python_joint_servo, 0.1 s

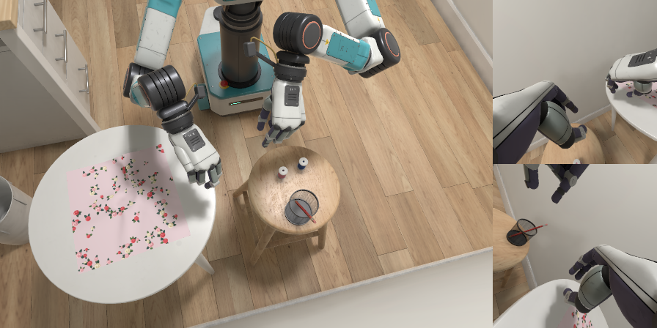R joints 57 29 -6 113 39 -92 -13, 666 -244 703, 27 -12 -96, 84 51 17, 27, tips 15 27 121, 24 69 122, 6 68 122, -9 31 77, -18 32 69. L joints 89 12 -54 108 39 -98 75, 619 -96 761, 3 -34 -94, -100 1 -4, 12, tips 15 -26 122, 15 -69 123, 6 -36 87, -9 -31 78, -18 -32 70. Torso joints 80. Camera 937 -235 1387, -38 12 -92, 24 97 3
right.servo_j([0.989, 0.513, -0.099, 1.978, 0.685, -1.609, -0.223])
right.gripper.move(0.027)
right.move_thumb(0.015, 0.027, 0.121)
right.move_index(0.024, 0.069, 0.122)
right.move_middle(0.006, 0.068, 0.122)
right.move_ring(-0.009, 0.031, 0.077)
right.move_little(-0.018, 0.032, 0.069)
left.servo_j([1.556, 0.213, -0.939, 1.886, 0.673, -1.706, 1.315])
left.gripper.move(0.012)
left.move_thumb(0.015, -0.026, 0.122)
left.move_index(0.015, -0.069, 0.123)
left.move_middle(0.006, -0.036, 0.087)
left.move_ring(-0.009, -0.031, 0.078)
left.move_little(-0.018, -0.032, 0.070)
torso.move(0.080)

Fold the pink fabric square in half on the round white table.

right.servo_j([0.982, 0.531, -0.045, 1.955, 0.675, -1.670, -0.135])
right.gripper.move(0.029)
right.move_thumb(0.015, 0.025, 0.122)
right.move_index(0.024, 0.070, 0.123)
right.move_middle(0.006, 0.069, 0.123)
right.move_ring(-0.009, 0.032, 0.078)
right.move_little(-0.018, 0.032, 0.071)
left.servo_j([1.580, 0.177, -1.032, 1.818, 0.660, -1.628, 1.431])
left.move_ring(-0.008, -0.031, 0.078)
